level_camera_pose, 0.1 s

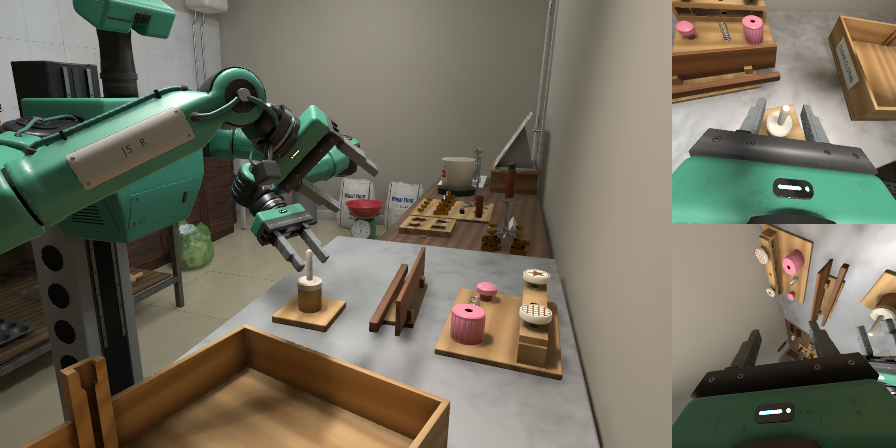R 21 125 666, 73 59 34, -67 71 21, 70. L -49 291 810, 60 57 -55, -68 0 -74, 52. Base. Camera 1206, 0 26 96, 100 0 0
R505531417573559534433571521070 L488573453560557445432500426052 B500500500

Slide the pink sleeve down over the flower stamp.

L488572453
